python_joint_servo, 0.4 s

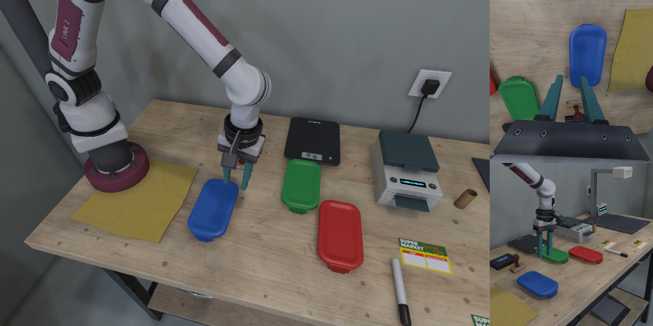R joints 53 32 100 -18 65 -109, 227 -306 122, -8 10 -99, -62 78 13, 32. Camera 53 -642 567, 36 60 -72, 86 -52 -1
arm.servo_j([0.930, 0.557, 1.749, -0.311, 1.126, -1.906])
arm.gripper.move(0.032)

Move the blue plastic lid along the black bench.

arm.servo_j([0.954, 0.661, 1.782, -0.292, 0.975, -1.974])
